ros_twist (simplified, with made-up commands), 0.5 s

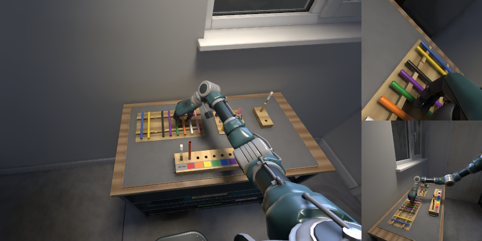R 623 -118 65, 12 -1 -99, 5 100 0, 19, tips 15 30 125, 23 64 126, 6 64 126, -10 40 65, -21 39 59. Base. Head -10 52. Camera 128 -17 716, 60 -11 -79, -17 -98 0

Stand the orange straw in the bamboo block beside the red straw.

twist: {linear: {x: 0.002, y: -0.001, z: -0.056}, angular: {x: 0.00, y: 0.00, z: 0.00}}
gripper: {position: 0.019}
thumb: {thumb_x: 0.000, thumb_y: 0.000, thumb_z: 0.000}
index: {index_x: 0.000, index_y: 0.000, index_z: 0.000}
middle: {middle_x: 0.000, middle_y: 0.000, middle_z: 0.000}
ring: {ring_x: 0.000, ring_y: 0.000, ring_z: 0.000}
little: {little_x: 0.000, little_y: 0.000, little_z: 0.000}
cmd_vel: {linear: {x: 0.000, y: 0.000}, angular: {z: 0.000}}
head: {pan: 0.00, tilt: 0.00}
